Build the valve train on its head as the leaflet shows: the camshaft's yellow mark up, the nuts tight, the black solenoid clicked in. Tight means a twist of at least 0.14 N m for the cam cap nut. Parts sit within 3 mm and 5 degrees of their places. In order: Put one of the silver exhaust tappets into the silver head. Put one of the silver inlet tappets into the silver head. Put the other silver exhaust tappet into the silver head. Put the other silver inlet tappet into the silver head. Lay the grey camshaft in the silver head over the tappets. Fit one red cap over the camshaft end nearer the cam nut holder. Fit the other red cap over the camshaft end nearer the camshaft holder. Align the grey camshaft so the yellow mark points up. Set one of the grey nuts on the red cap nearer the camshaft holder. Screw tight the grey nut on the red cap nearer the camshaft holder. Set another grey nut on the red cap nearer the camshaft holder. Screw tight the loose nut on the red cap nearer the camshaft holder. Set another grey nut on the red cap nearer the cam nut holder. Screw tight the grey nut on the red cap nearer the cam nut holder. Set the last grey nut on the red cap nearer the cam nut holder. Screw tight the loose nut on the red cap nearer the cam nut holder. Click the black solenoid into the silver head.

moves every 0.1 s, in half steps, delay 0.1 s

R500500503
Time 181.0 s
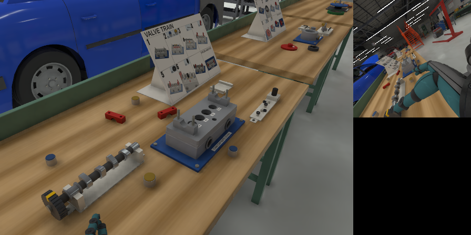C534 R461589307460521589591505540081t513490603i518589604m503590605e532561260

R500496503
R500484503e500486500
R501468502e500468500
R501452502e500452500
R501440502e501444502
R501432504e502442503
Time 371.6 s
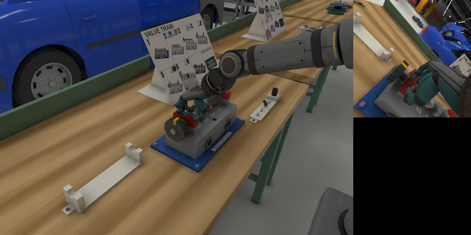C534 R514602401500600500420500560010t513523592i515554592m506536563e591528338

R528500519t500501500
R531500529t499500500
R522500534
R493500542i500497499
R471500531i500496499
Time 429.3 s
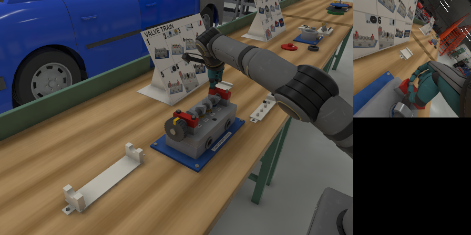C534 R537602451499600500552500585003t510527591i516548593m505537553e564556358

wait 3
Rt507518490i503486491
Rt504509496i501493496
Rt500499500i500499500
Ri500501500
Rt501498500i500502500
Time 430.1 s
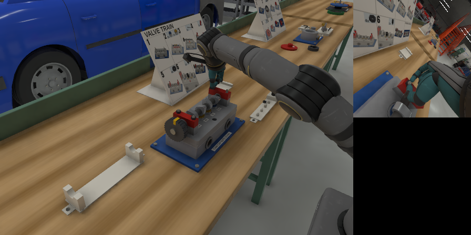C534 R538601451500600500553500585004t513526591i515548592m505537553e564556358

R498502501t501497500i500502500
Rt500496500i500503500
Rt500495500i499509499m500499504
Rt500498499i499507499m500500505
Rm500500505
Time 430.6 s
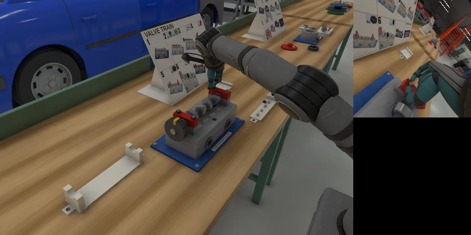C534 R537601451499600500552500585010t514522591i515553592m505537553e564556358

Ri500501500m500500505
R502494499t500501500m500500505
R502488499500502500500
R510474503500500500500m500500502
R521456509500494500500
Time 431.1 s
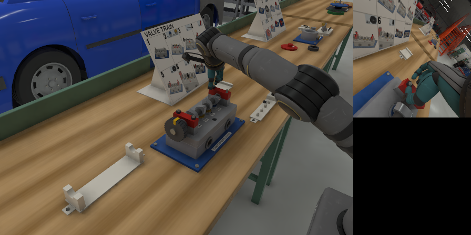C534 R537601451499600500553500585013t514522590i514557592m505537561e564556358

R540450518500486500500
R558454530500480500500
R574468538500474500500
R584480541500468500500
R582488539500466500500
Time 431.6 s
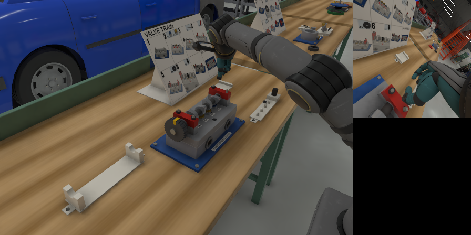C534 R545593455499600500544500590012t514522591i514557592m505537562e568550359

R572494535500470500500
R561498530500476500500
R554500528500480500500
R561506530500478500500
R576514537500472500500
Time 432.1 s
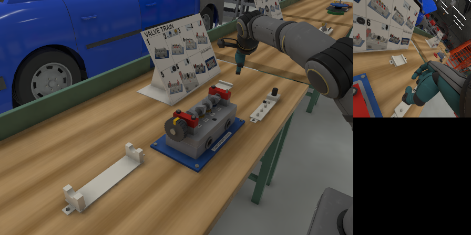C534 R560591462499600499526501597012t514522591i514557592m505537562e577544361

R590528546500464500500
R600542551501460502500
R603560552501456502500
R601574548501454502500
R594582546503454500500
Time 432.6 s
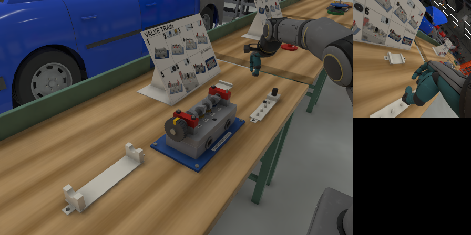C534 R577598471499600499501501600012t514522590i514557592m505537562e588541368

R587586543503456500500
R574578538503460500500
R558568530501466502500
R541560520501472502500
R529560513500476500500
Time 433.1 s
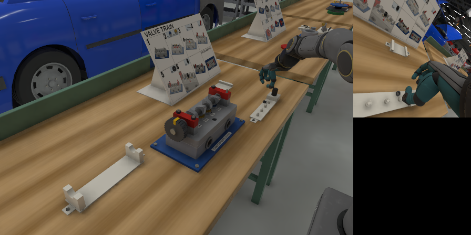C534 R594614480500600500472500596012t514522590i514557592m505537562e602547380

R517554507500482500500
R508544504500486500500
R501530502
hold
hold
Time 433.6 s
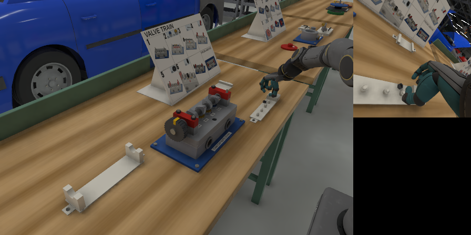C534 R598624481500600500460500592012t514522590i514557592m505537562e608552385

hold
hold
R499506498
R499516496500498500500
R497530495
R495542493
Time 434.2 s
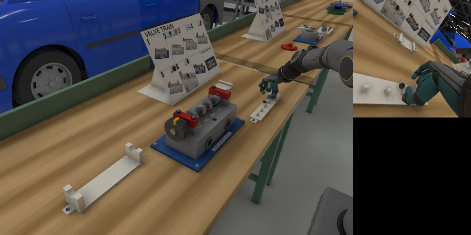C534 R598626481500600500459500591012t514522590i514557592m505537562e608553385

R495542496
R495534496
hold
hold
hold
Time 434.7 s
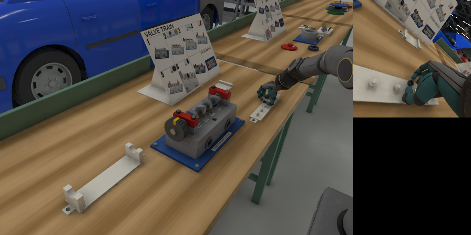C534 R597633480500600500459500591012t514522590i514557592m505537562e609554386

hold
Rt501504501i500495500
hold
Ri501495500
Ri501495500
Ri501495500
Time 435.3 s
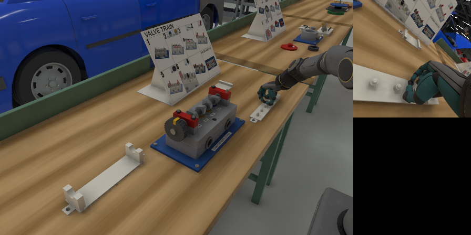C534 R597633480500600500459500591006t514526590i515552592m505537562e609554386

Rt501502500i500500499
R500504500t500502500
Rt500503500
hold
Rt500499500
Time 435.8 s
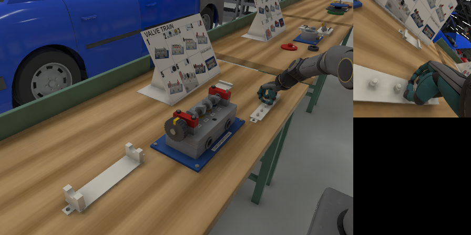C534 R597633480500600500459500591004t514528590i515552591m505537562e609554386

Rt501500500i500497499
Rt501502499i501495498m500500497
R500498500t501503499i501495498
R500488500t501504499
R498476497i500495498m500500497
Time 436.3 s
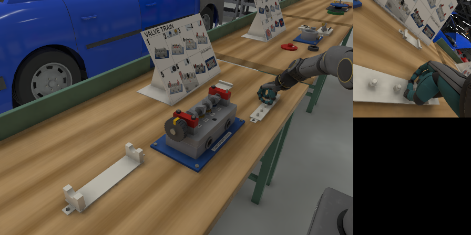C534 R597633480500600500459500591003t515529589i516551591m505537560e609555386

R493462493502500499500t500502500i500497499
R481456487502496499500m500500497
R469458478500492500500m500500497
R454456467500486500500t500503499i501496499
R436450452499482498500e476458460
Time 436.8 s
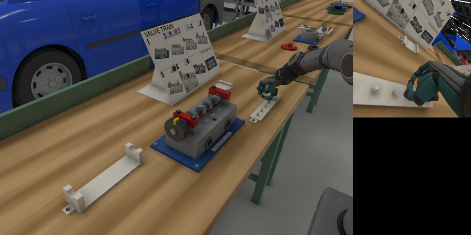C534 R594626478500600500456500590002t515529590i515551591m505537555e608551383

R419442442499478498500m500501499e473452453
R409436435499476498500t500504499m500501499e472450447
R406432430500474500500i500496498m500501499
R404430428500474500500t500505498i500495497m500500499
R402428428497474500500
